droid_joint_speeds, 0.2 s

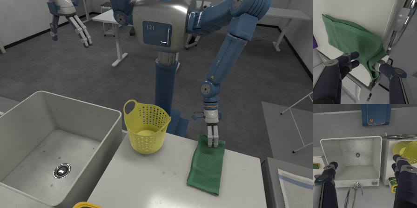R joints 161 0 84 0 -76 -90, 547 -225 392, 0 0 -100, 0 100 0, 126, tips 0 -75 146, 12 74 147, -12 74 147. L joints 128 28 116 -147 -33 126, 553 386 40, 49 27 -83, -85 -5 -52, 26, tips 0 22 146, 12 -22 147, -12 -20 147. Torso joints 774. Camera 1067 277 650, -72 -21 -66, -31 95 4

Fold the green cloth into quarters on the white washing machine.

[0.00, 0.00, 0.00, 0.00, 0.00, 0.00, 0.00, 0.000, 0.000, 0.000, 0.000, 0.000, 0.000, 0.000, 0.000, 0.000, -0.02, 0.00, 0.02, -0.04, -0.03, 0.04, 0.87, 0.000, -0.015, 0.000, 0.000, 0.015, 0.000, 0.000, 0.018, 0.000, 0.000]
